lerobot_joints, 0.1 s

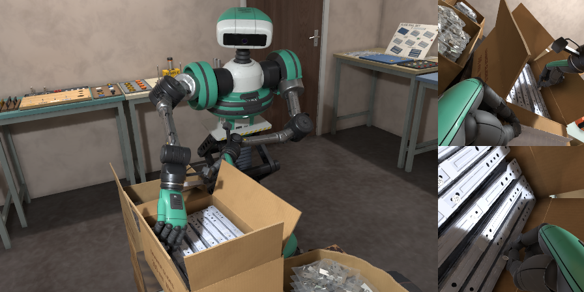R joints -61 138 33 44 112 -46 -10, 645 -566 900, -22 -41 -88, 97 -4 -23, 0, tips 22 68 108, 22 75 128, 6 44 74, -10 41 66, -22 39 60. L joints 57 -11 -82 81 -18 -47 154, 447 -361 923, 15 -97 -21, -98 -18 11, 0, tips 15 -43 124, 17 -52 125, 7 -45 63, -10 -43 56, -22 -42 51. Torso joints 212. Base. Camera 1391 -742 1483, -83 38 -40, 44 90 -5
{"right_j1.pos": -61.4, "right_j2.pos": 137.7, "right_j3.pos": 32.9, "right_j4.pos": 43.7, "right_j5.pos": 112.4, "right_j6.pos": -45.7, "right_j7.pos": -10.5, "right_grip.pos": 0, "right_thumb_x.pos": 21.8, "right_thumb_y.pos": 67.6, "right_thumb_z.pos": 107.5, "right_index_x.pos": 22.4, "right_index_y.pos": 75.2, "right_index_z.pos": 128.3, "right_middle_x.pos": 6.1, "right_middle_y.pos": 43.6, "right_middle_z.pos": 74.4, "right_ring_x.pos": -9.6, "right_ring_y.pos": 40.6, "right_ring_z.pos": 65.9, "right_little_x.pos": -21.5, "right_little_y.pos": 38.7, "right_little_z.pos": 59.9, "left_j1.pos": 56.9, "left_j2.pos": -10.8, "left_j3.pos": -81.6, "left_j4.pos": 81.1, "left_j5.pos": -17.8, "left_j6.pos": -47.1, "left_j7.pos": 154.0, "left_grip.pos": 0, "left_thumb_x.pos": 15.5, "left_thumb_y.pos": -43.0, "left_thumb_z.pos": 123.9, "left_index_x.pos": 16.8, "left_index_y.pos": -52.0, "left_index_z.pos": 125.5, "left_middle_x.pos": 6.6, "left_middle_y.pos": -44.8, "left_middle_z.pos": 62.9, "left_ring_x.pos": -10.4, "left_ring_y.pos": -42.8, "left_ring_z.pos": 55.7, "left_little_x.pos": -22.1, "left_little_y.pos": -41.6, "left_little_z.pos": 50.7, "t1.pos": 211.7, "forward.pos": 0.0, "left.pos": 0.0, "turn_left.pos": 0.0}

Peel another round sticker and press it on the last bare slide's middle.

{"right_j1.pos": -61.4, "right_j2.pos": 137.7, "right_j3.pos": 32.9, "right_j4.pos": 43.7, "right_j5.pos": 112.4, "right_j6.pos": -45.7, "right_j7.pos": -10.4, "right_grip.pos": 0, "right_thumb_x.pos": 22.8, "right_thumb_y.pos": 70.6, "right_thumb_z.pos": 105.5, "right_index_x.pos": 22.4, "right_index_y.pos": 70.2, "right_index_z.pos": 128.3, "right_middle_x.pos": 6.1, "right_middle_y.pos": 43.6, "right_middle_z.pos": 74.5, "right_ring_x.pos": -9.7, "right_ring_y.pos": 40.6, "right_ring_z.pos": 66.0, "right_little_x.pos": -21.3, "right_little_y.pos": 39.0, "right_little_z.pos": 59.1, "left_j1.pos": 56.9, "left_j2.pos": -10.8, "left_j3.pos": -81.6, "left_j4.pos": 81.1, "left_j5.pos": -17.8, "left_j6.pos": -47.1, "left_j7.pos": 154.0, "left_grip.pos": 0, "left_thumb_x.pos": 19.1, "left_thumb_y.pos": -67.1, "left_thumb_z.pos": 112.9, "left_index_x.pos": 21.8, "left_index_y.pos": -25.4, "left_index_z.pos": 111.6, "left_middle_x.pos": 6.6, "left_middle_y.pos": -44.8, "left_middle_z.pos": 62.9, "left_ring_x.pos": -10.7, "left_ring_y.pos": -42.2, "left_ring_z.pos": 56.2, "left_little_x.pos": -21.5, "left_little_y.pos": -41.7, "left_little_z.pos": 51.5, "t1.pos": 211.7, "forward.pos": -0.1, "left.pos": 0.0, "turn_left.pos": 0.0}
